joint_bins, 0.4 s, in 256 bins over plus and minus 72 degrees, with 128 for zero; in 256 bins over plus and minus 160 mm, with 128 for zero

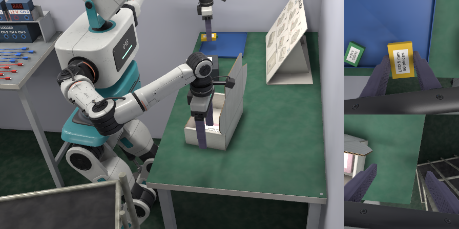R joints 101 46 -84 86 -83 104 -140, 506 -273 190, 0 0 -100, 3 -100 0, 100. L joints 92 99 -89 104 -90 92 -162, 321 548 82, 1 0 -100, 23 -97 0, 45. Torso joints 302. Base. Camera 814 -1303 1118, -29 73 -61, 95 28 -12

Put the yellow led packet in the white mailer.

128 128 128 128 128 128 128 199 128 113 139 143 133 138 150 83 128 128 128 128
